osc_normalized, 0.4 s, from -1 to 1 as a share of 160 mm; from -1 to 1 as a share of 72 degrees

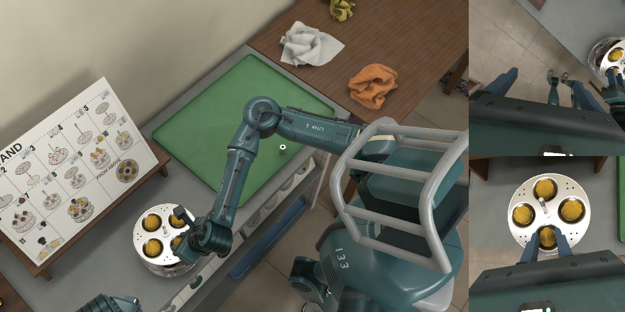R 495 30 145, 54 -12 -84, -22 -97 -1, 31. L 495 308 303, 0 0 -100, 0 -100 0, 110. Base. Camera 232 401 1292, 15 -49 -86, -96 -28 -1

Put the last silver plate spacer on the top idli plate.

[0.000, 0.000, 0.000, 0.000, 0.000, 0.000, 0.20, 0.000, 0.000, 0.000, 0.000, 0.000, 0.000, -1.00, 0.000, 0.000, 0.000]
